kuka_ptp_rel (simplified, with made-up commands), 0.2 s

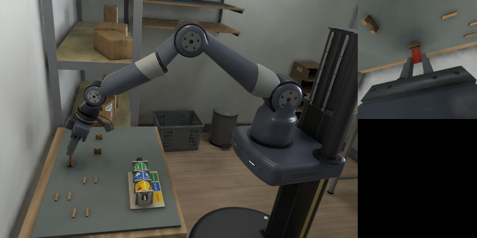R joints 13 69 50 5 37 -11, 744 -140 75, 40 -4 -91, 9 100 0, 24. Torso joints 469. Base. Camera 698 764 625, -31 -85 -43, -95 30 9

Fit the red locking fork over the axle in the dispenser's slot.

PTP_REL {A1 -0.12, A2 -2.85, A3 3.09, A4 3.31, A5 0.37, A6 -7.41}
GRIP(0.1)
